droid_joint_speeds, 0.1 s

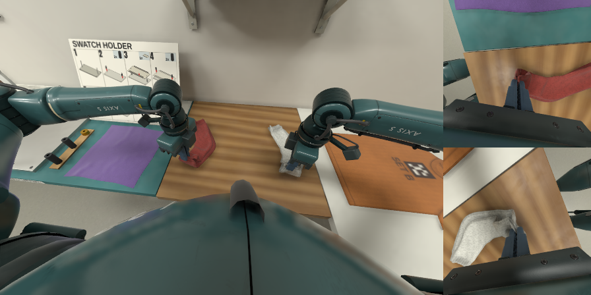R joints 84 50 -90 123 -95 88 2, 367 -173 895, -1 1 -100, -95 32 1, 3. L joints 83 47 -89 123 -96 90 -32, 364 159 893, -1 1 -100, 95 -30 -1, 3. Torso joints 360. Base. Camera 104 9 1282, 62 7 -78, 12 -99 0

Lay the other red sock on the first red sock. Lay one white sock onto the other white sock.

[0.03, -0.14, 0.11, -0.83, 0.49, 0.20, -1.06, 1.00, 0.11, -0.46, 0.01, -0.93, 0.46, 0.25, -0.19, 1.00, 0.005, 0.000, 0.000, 0.00]
